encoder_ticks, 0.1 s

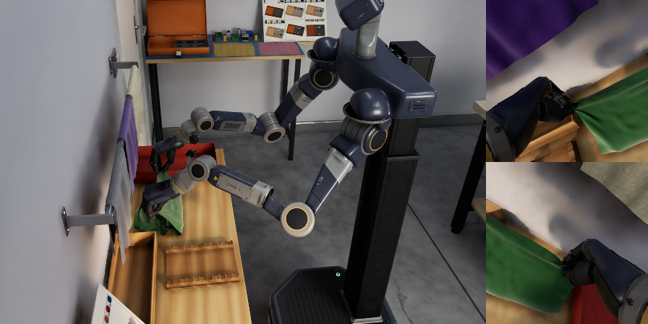R joints 17 39 -38 75 13 -58 25, 663 -116 100, 20 16 -97, 98 0 21, 0, tips 15 44 122, 22 53 125, 4 52 125, -13 50 120, -27 50 109. L joints 27 52 -59 74 25 -56 36, 675 126 123, 20 -16 -97, -98 1 -20, 0, tips 13 -40 125, 22 -50 125, 4 -48 124, -12 -47 121, -28 -49 109. Torso joints 594. Base. Camera 557 1322 1057, -11 -83 -54, -99 12 1
2243,2495,1616,2907,2200,1388,2336,0,15,44,122,22,53,125,4,52,125,-13,50,120,-27,50,109,2360,2639,1377,2888,2335,1407,2452,0,13,-40,125,22,-50,125,4,-48,124,-12,-47,121,-28,-49,109,594,0,0,2048

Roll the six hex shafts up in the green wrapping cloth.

2245,2490,1616,2918,2198,1384,2335,0,18,60,115,20,41,120,4,48,122,-13,51,120,-27,50,109,2364,2633,1377,2899,2331,1403,2454,0,16,-56,119,20,-40,122,4,-46,123,-12,-47,121,-28,-50,109,594,0,0,2048
